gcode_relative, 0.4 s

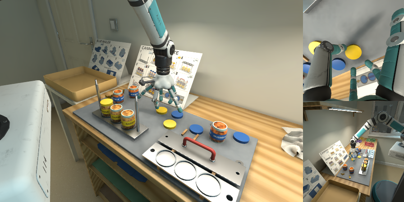R 590 296 883, 0 1 -100, 89 45 0, 67, tips 0 -41 146, 112 -37 129, 25 34 147, -25 34 147, -112 -36 129. Base. Camera 227 -247 1252, 43 76 -48, 87 -49 -1

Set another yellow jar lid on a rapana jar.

G91 G1 X0.1 Y-0.1 Z-1.4 A0.0 B0.0 C0.0 S67.3
